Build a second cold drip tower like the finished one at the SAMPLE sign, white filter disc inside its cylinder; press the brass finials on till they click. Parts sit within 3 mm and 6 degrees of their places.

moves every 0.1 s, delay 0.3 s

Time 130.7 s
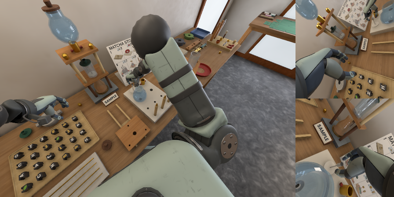C558 R476631361500600500413499549021t513516604i513563605m505537563r492534555e505531308 L416594291500600500515499401040t513487604i520434605m505434605r491466556e392535206 E468557

hold
Rt500502500i500498500
Rt500505500i500496500
hold
Rt500504500i500496500
Rt500504500i500496500
Ri500496500
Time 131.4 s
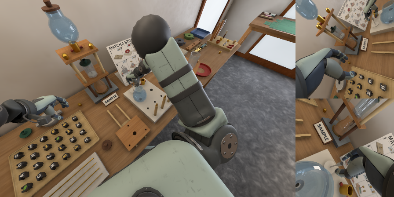C558 R476631361500600500413499549017t513519604i513560605m505537563r492534555e505531308 L416594291500600499515499401040t513487604i520434605m505434605r491466556e392535206 E468557

Rt500504500i500496500
Rt500504500i500496500
Ri500496500
Rt500504500i500496500
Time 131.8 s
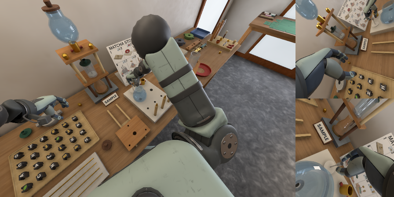C558 R476631361500600500413499549011t513523604i513556605m505537563r492534555e505531308 L416594291500600499515499401040t513487604i520434605m505434605r491466556e392535206 E468557

Rt500504500i500495500
Rt499504500i500495500
Rt499504500i500495500
Rt500503499i500496499m500500499
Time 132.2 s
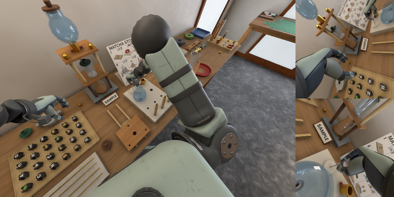C558 R476631361500600500413499549005t513526604i513552605m505537563r492534555e505531308 L416594291500600499515499401040t513487604i520434605m505434605r491466556e392535206 E468557

Rt501507497i501493497m500500498r500500498
Rt502511496i502489495m500500497
Ri502490496r500500497
Rt501512496i502490496m500500497
